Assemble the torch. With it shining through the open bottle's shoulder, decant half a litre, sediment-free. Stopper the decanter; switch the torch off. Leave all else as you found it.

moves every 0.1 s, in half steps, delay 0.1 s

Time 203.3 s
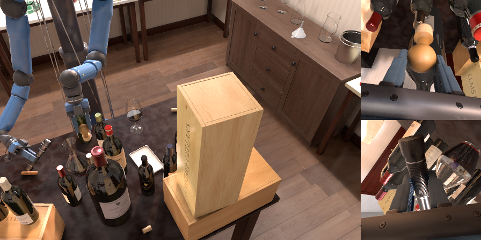C546 R325818481586528457509574566027e296761571 L396755475516589457594499534045e396733574

L404536553
L412538553
L434544540499502501500
L459550525
L481546512
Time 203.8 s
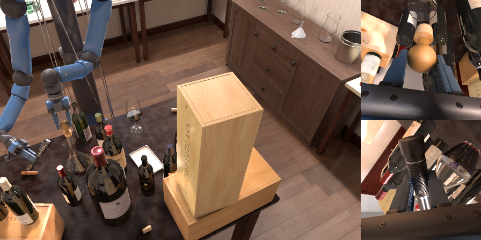C546 R325818481586528457509575566027e296761571 L371766488515589456595500532045e385742585

L497538503
L501522501
hold
hold
hold
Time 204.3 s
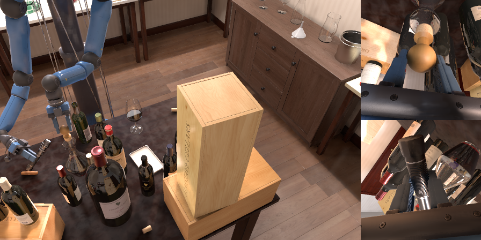C546 R325818481586528457509574566027e296761571 L369774489515589456595500532045e385745588

hold
L500498500
L501498499
hold
hold
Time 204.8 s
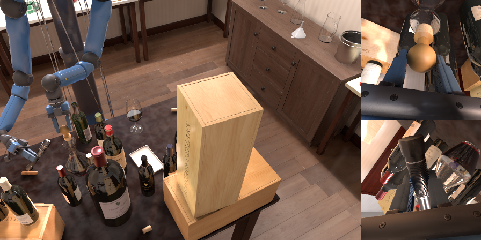C546 R325818481586528457509575566027e296761571 L369774489515589456595500532045e385744588

hold
L501514501
L501532501
L501540501
L500540500
